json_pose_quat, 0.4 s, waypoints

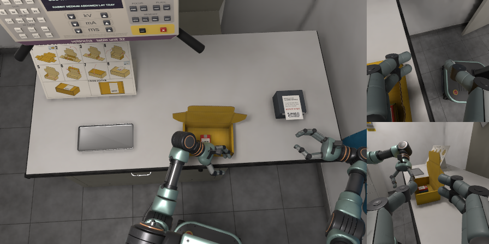R 579 -173 1035, 0 100 0, 100 0 0, 33, tips 0 -26 146, 12 24 147, -12 24 147. L 440 71 915, -1 -74 -67, -100 0 1, 53, tips 0 36 145, 12 -34 146, -12 -34 147. Base. Camera 114 156 2234, 32 9 -94, 29 -96 1
{"right": {"position": [0.579, -0.173, 1.035], "rotation": [0.501, -0.502, -0.499, -0.499], "gripper": 0.033, "thumb": [0.000, -0.026, 0.146], "index": [0.012, 0.024, 0.147], "middle": [-0.012, 0.024, 0.147]}, "left": {"position": [0.440, 0.071, 0.915], "rotation": [0.288, 0.647, -0.647, 0.284], "gripper": 0.053, "thumb": [0.000, 0.036, 0.145], "index": [0.012, -0.034, 0.146], "middle": [-0.012, -0.034, 0.147]}, "base": [0.000, 0.000, 0.000]}

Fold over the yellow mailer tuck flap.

{"right": {"position": [0.582, -0.171, 1.033], "rotation": [0.501, -0.503, -0.500, -0.497], "thumb": [0.000, -0.025, 0.145]}, "left": {"position": [0.442, 0.073, 0.914], "rotation": [0.289, 0.646, -0.646, 0.285], "thumb": [0.000, 0.035, 0.145], "middle": [-0.012, -0.035, 0.147]}, "base": [0.037, 0.015, 0.200]}
